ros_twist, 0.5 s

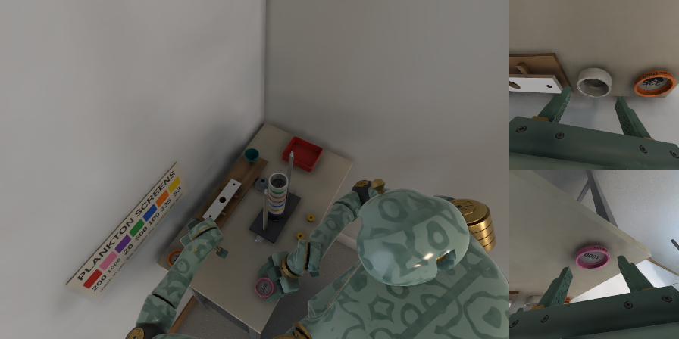R 308 132 34, 16 51 -85, -95 31 0, 75. L 576 231 49, 53 5 -85, -11 99 0, 72. Base. Camera 116 291 1051, 46 -30 -83, -57 -82 -1

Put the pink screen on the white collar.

right_twist: {linear: {x: 0.002, y: 0.000, z: -0.028}, angular: {x: 0.00, y: 0.00, z: 0.00}}
right_gripper: {position: 0.075}
left_twist: {linear: {x: 0.000, y: 0.000, z: 0.000}, angular: {x: 0.00, y: 0.00, z: 0.00}}
left_gripper: {position: 0.072}
cmd_vel: {linear: {x: 0.000, y: 0.000}, angular: {z: 0.000}}
